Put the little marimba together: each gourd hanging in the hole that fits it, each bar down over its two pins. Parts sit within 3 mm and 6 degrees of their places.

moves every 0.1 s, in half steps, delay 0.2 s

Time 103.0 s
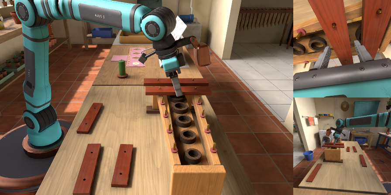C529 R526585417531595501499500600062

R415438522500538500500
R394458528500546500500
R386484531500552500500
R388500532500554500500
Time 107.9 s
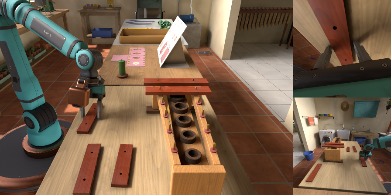C529 R441626434497595469600500492043

R497496500500500500490
R499482498500498500490
R500462500500496500500
R504432499500488500500
R510406497500478500500
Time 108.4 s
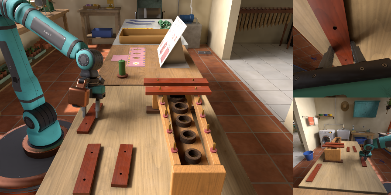C529 R441625434497595469600500493043

R523382491500466500500
R538370485499456498500
R554372478499450498500
R566380472499446498500
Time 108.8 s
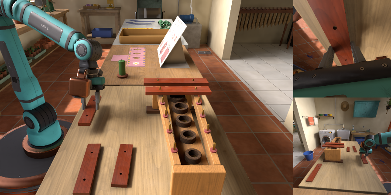C529 R443611433501595469600500505043

R575396467500446500500
R581406466500446500500
R586420465500446500500
R589430462499446498500
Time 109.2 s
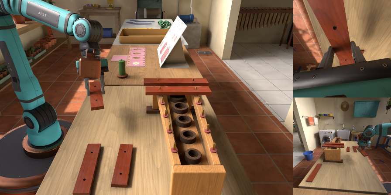C529 R453594429510595470595500532043

R591438461499446498500
R595446460499446498500
R595452460499446498500
R598458461499446498500
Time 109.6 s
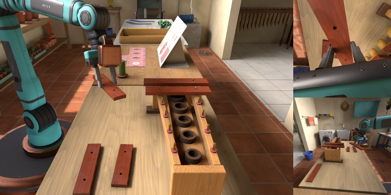C529 R467583423518595474582501558043

R599462460499446498500
R601466459499446498500
R604470456502446499500
R607474457502446499500
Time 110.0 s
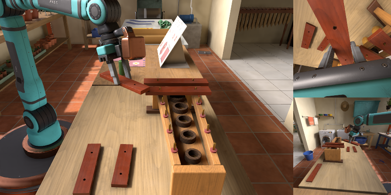C529 R482577417524595480561501579043

R610480454502446499500
R615484454499446498500
R622490450499446498500
R627498447499448498500
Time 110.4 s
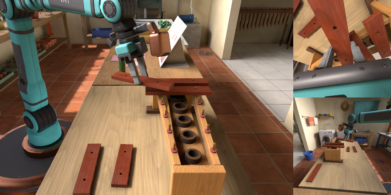C529 R499574410529595489536500593043

R621510449499452498500
R606520455500460500500
R575528470500472497500
R544530483500484497500
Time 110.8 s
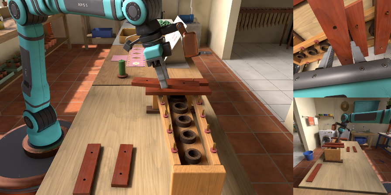C529 R518574402531595497510501600043

R520524493500492497500
hold
hold
hold
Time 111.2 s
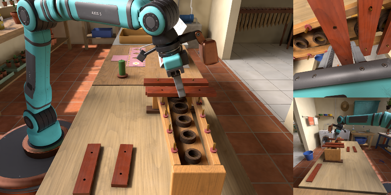C529 R526579398532595500500500600043

hold
R497496502
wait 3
R497494502
hold
hold
R498500504
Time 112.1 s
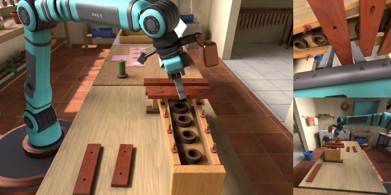C529 R526579398532595500500500600043

R498504504500498503500
R498510504
R497514502
R497518502500500500500
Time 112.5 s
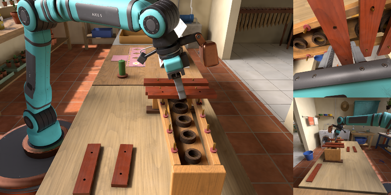C529 R526580399532595500499500600043

R497520502
R497522502
R497522502
R498516501
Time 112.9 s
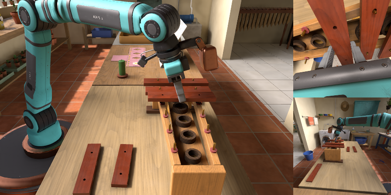C529 R526583399531595500499500600043

R498508501
hold
hold
hold
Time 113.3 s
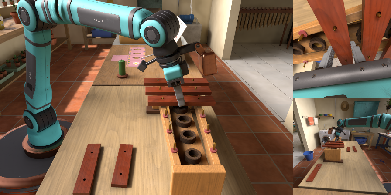C529 R526586399531595500499500600043

R497498502500500500519
hold
hold
hold
R494486502
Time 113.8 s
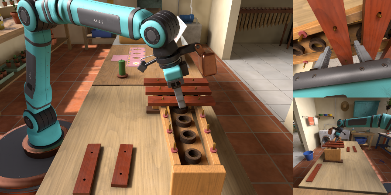C529 R526586399531595500499500600062

R488466501
R470446497500506500500
R447434489499518498500
R421442481499532498500
R401458473499544498500
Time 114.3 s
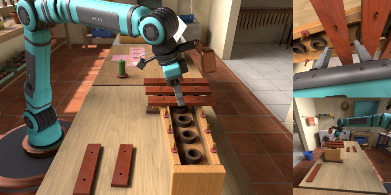C529 R524582398531595500500500600062

R390478468500550500500
R389496467500554500500
R394508466500554500500
R399516467499556498500
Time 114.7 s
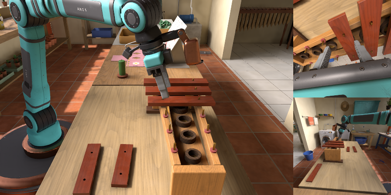C529 R510576394531595493522500598062

R402520467499556498500
R406524470499554498500
R408528468497554500500
R410532469498554501500
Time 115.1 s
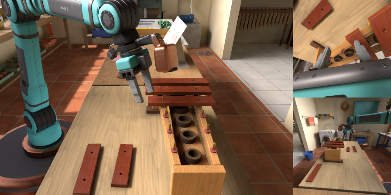C529 R495578389528595484550499587062

R413534469497554500500
R413538469498554501500
R414542471497554500500
R416546470498556501500
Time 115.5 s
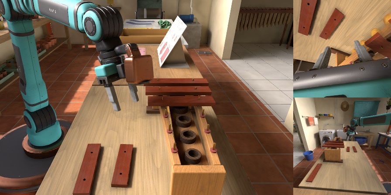C529 R481584384523594476572500569062

R418554468497556500500
R420558469497554500500
R423570469497554500500
R425580468498554501500
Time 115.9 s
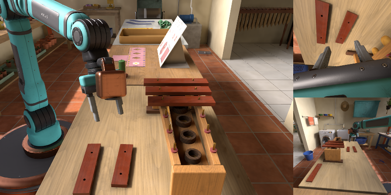C529 R469591379515594470589500545062

R436590470498552501500
R450596472500548500500
R465588476500538500500
R479574481500524500500
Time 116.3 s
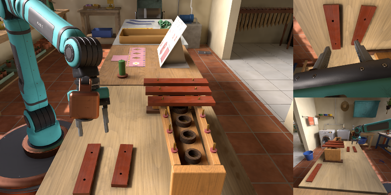C529 R458604374506594466598500518062

R491550487498512501500
R495528494
hold
hold
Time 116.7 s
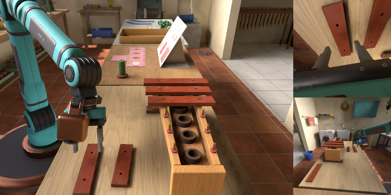C529 R455616370501594466600500504062

hold
R499512496
R499528488
R498540484
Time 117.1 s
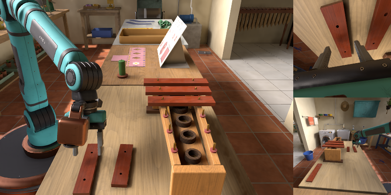C529 R455617370501594465600500504062

R498544484
R498538487499502498500
R497530490
hold
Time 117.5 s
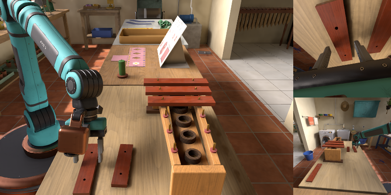C529 R455623368501594465600500504062

R498506497
hold
hold
hold
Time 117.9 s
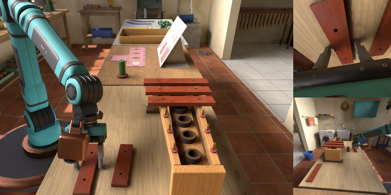C529 R455626367501594465600500503062

R498496501500500500460
R498496501500500500460
R498496501500500500460
R498498501500500500460
R498494501500498500490
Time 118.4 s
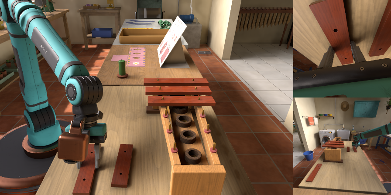C529 R455626367501594465600500503043

R500480503500498500490
R500460503500494500490
R502430503500486500500
R508406504500476500500
R519386506500464500500
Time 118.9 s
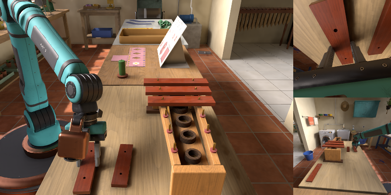C529 R455622367502594465600500506043

R530376508500454500500
R541378509500448500500
R550384511499446498500
R558396512500446497500
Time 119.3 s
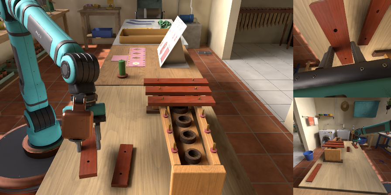C529 R459604367509594466596501527043

R567406513502446499500
R572416514500444500500
R579424517500444500500
R583432519499444498500
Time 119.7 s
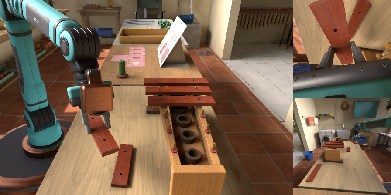C529 R469590369518594471584500554043

R586438519500446497500
R589446520500446497500
R591450520500446497500
R596458524500446500500
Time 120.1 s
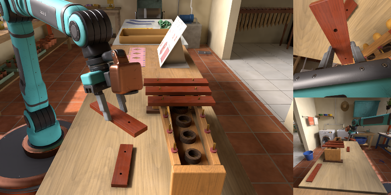C529 R482580372526594477565500576043

R601464523500444500500
R606470524500446500500
R611474523500444497500
R618482526500446497500
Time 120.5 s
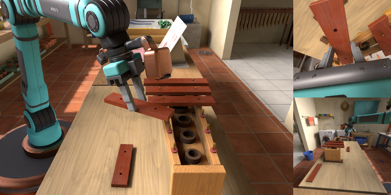C529 R497575375531594486540500592043

R622490528500446497500
R619504527500452500500
R609518524500458500500
R577528518502470499500
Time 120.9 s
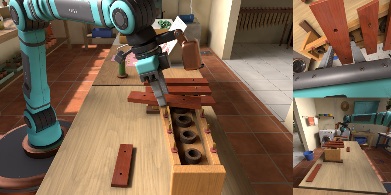C529 R516573378534594495513500599043

R547532513502480499500
R519524506
hold
hold
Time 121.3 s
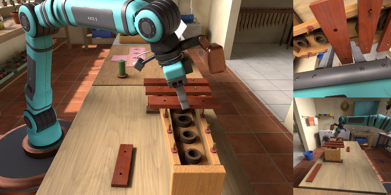C529 R526578380535594501499500600043

hold
hold
R497500502499502498500
R497504502
R497510502
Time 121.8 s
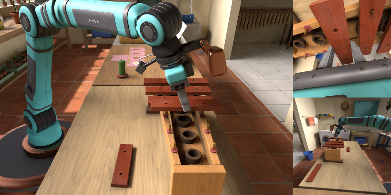C529 R527579380535594501499500600043

R497516502
R498520501
R498524501
R498526501
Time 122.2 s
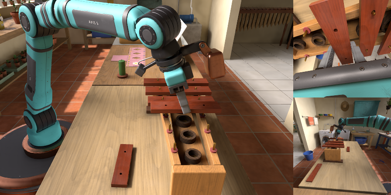C529 R527582380535594500499500600043

R497524502
R497516502
hold
hold
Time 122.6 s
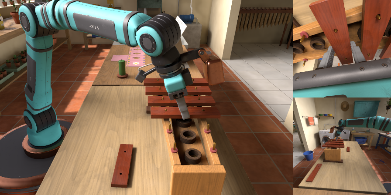C529 R527586380535594500499500600043

R498500501
hold
hold
R498500501499500498519
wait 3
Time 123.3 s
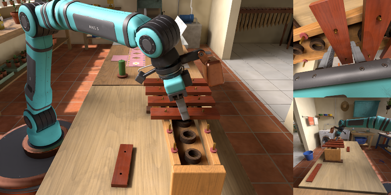C529 R527586380536593500499500600059

R494486502
R487468502
R486450515500504500500
R492436540500512500500
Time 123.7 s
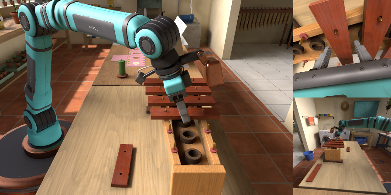C529 R526586380536593500499500600062

R506436572500522500500
R519446605500530500500
R527460626500536500500
R535474636500542500500
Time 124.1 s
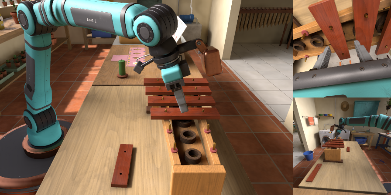C529 R526577387536593498506500600062

R537484639500546500500
R538492641499548498500
R537498639499550498500
R535502636499550498500
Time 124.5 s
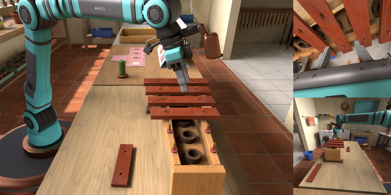C529 R531574407534594490528500596062

R534506631500552500500
R534510628500552500500
R535514626500552500500
R534516624499550498500
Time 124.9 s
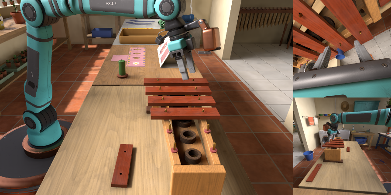C529 R537575427530593481553501585062

R534520621499550498500
R532524622499552498500
R532528622500552500500
R534534624500552500500
